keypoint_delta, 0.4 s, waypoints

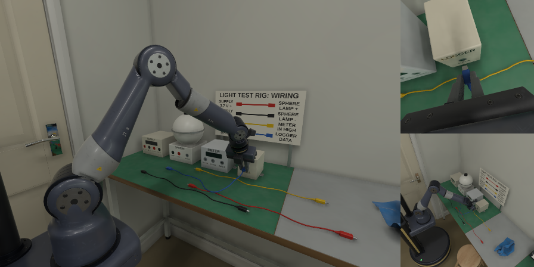R 183 339 742, 26 86 43, 85 0 -52, 16. Base. Camera 412, 0 24 97, 100 2 0

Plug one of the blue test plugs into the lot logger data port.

R504513512513500492487500508 B500500500
